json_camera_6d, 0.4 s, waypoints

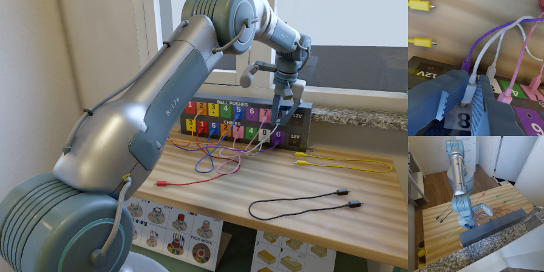R 237 -49 951, -5 83 56, -92 -26 30, 11. Base. Camera 460, -3 -91 -40
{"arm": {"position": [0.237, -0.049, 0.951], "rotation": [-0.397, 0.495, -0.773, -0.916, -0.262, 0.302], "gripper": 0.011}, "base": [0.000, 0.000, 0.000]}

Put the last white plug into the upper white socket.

{"arm": {"position": [0.243, -0.055, 0.962], "rotation": [-0.396, 0.504, -0.768, -0.917, -0.260, 0.303], "gripper": 0.000}, "base": [0.000, 0.000, 0.000]}
